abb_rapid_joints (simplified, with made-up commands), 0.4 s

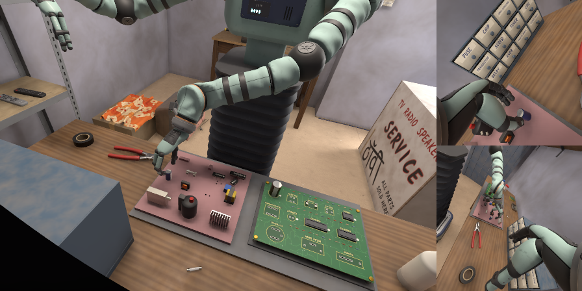R joints 19 58 24 82 136 -136 -9, 400 -500 321, 0 0 -100, 51 86 0, 81, tips 13 -10 103, 18 89 104, 3 90 105. L joints 67 -6 -86 49 47 -62 93, 485 -149 73, 0 0 -100, -97 26 0, 34, tips 13 -16 105, 20 -63 106, 5 -62 105. Torso joints 342. Camera 888 86 525, -76 -18 -62, -32 94 11
T_ROB_R: MoveAbsJ [19.3,58.0,23.9,82.4,136.4,-135.9,-9.1], v10, fine, tool0;
T_ROB_R: g_MoveTo 80.6;
T_ROB_R: Set_thumb [12.6,-10.4,103.3];
T_ROB_R: Set_index [17.8,89.0,104.3];
T_ROB_R: Set_middle [3.4,89.6,105.3];
T_ROB_L: MoveAbsJ [67.1,-5.5,-85.8,48.8,46.6,-62.2,93.0], v10, fine, tool0;
T_ROB_L: g_MoveTo 33.5;
T_ROB_L: Set_thumb [13.0,-16.3,104.6];
T_ROB_L: Set_index [20.3,-62.5,105.6];
T_ROB_L: Set_middle [5.0,-62.3,105.5];
Set_torso [341.9];

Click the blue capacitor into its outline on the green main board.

T_ROB_R: MoveAbsJ [19.3,58.0,23.9,82.4,136.5,-135.9,-9.1], v10, fine, tool0;
T_ROB_R: Set_thumb [12.6,-10.3,103.3];
T_ROB_L: MoveAbsJ [66.8,-5.7,-85.9,48.6,46.3,-62.0,93.0], v10, fine, tool0;
T_ROB_L: g_MoveTo 26.8;
T_ROB_L: Set_thumb [13.0,-21.8,104.1];
T_ROB_L: Set_index [19.8,-59.0,105.1];
T_ROB_L: Set_middle [5.0,-59.3,105.0];
